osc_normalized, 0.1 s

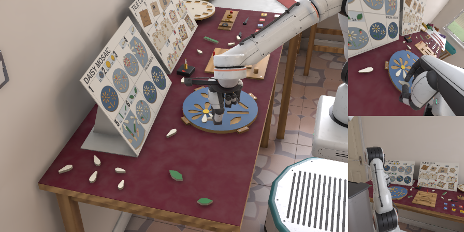R 500 309 51, -2 7 -100, 30 -95 -7, 2, tips 24 48 155, 26 81 157, 9 62 97, -14 58 87, -30 57 78. Base. Camera 241 1462 969, 26 -75 -61, -95 -31 -3

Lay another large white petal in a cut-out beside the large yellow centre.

[0.008, -0.118, -0.012, -0.012, 0.000, -0.074, 1.00, 0.000, 0.000, 0.000, 0.000, 0.000, 0.000, 0.000, 0.000, 0.000, 0.000, 0.000, 0.000, 0.000, 0.000, 0.000, 0.000, 0.000, 0.000]
